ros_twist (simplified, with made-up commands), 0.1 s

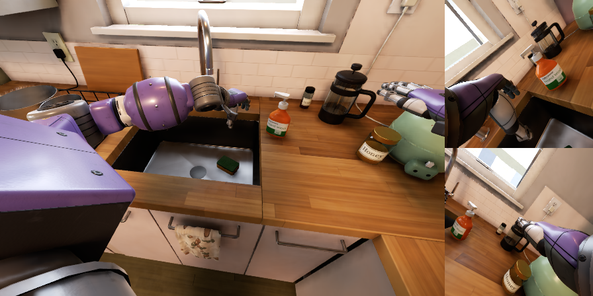R 645 -46 1102, 36 20 -91, 79 45 41, 30, tips 56 104 74, 27 144 97, 4 153 102, -17 144 98. L 580 341 997, 33 9 -94, -94 -1 -33, 79, tips 15 1 124, 21 -94 125, 4 -94 125, -13 -94 121. Camera 134 52 1356, 55 45 -70, 63 -78 0

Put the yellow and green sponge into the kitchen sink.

finished: true
